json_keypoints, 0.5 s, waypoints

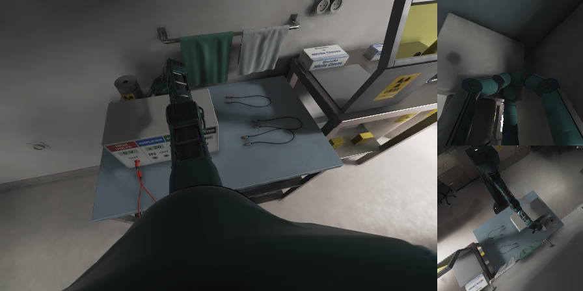R 710 162 100, -12 64 -76, -97 10 23, 2, tips 0 -8 152, 9 5 153, -8 5 153. Base. Camera 96 -15 665, 50 -11 -86, -22 -98 0
{"arm": {"points": [724.4, 84.6, 191.2, 720.8, 160.5, 97.7, 699.7, 162.7, 102.8], "thumb": [0.0, -8.1, 152.5], "index": [8.6, 5.0, 152.6], "middle": [-8.3, 4.8, 152.9]}, "base": [0.0, 0.0, 0.000]}

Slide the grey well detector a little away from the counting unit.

{"arm": {"points": [725.8, 96.7, 191.4, 721.8, 172.6, 97.9, 701.6, 174.6, 102.8], "thumb": [0.0, -8.2, 152.5], "index": [7.7, 4.0, 152.1], "middle": [-8.6, 5.2, 153.6]}, "base": [-0.1, 0.0, -0.001]}
